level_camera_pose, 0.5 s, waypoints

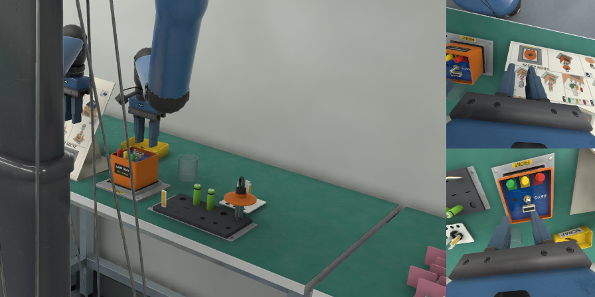R -169 624 1749, 1 100 0, -82 1 57, 40. L -382 585 1786, 0 100 0, -82 0 57, 24. Base. Camera 765, 2 34 94, 100 -7 0
R458656687501600500418501557040 L405646697500600500418500557024 B500500500

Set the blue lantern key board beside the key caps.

R453658689500600500418500557040 L405646696
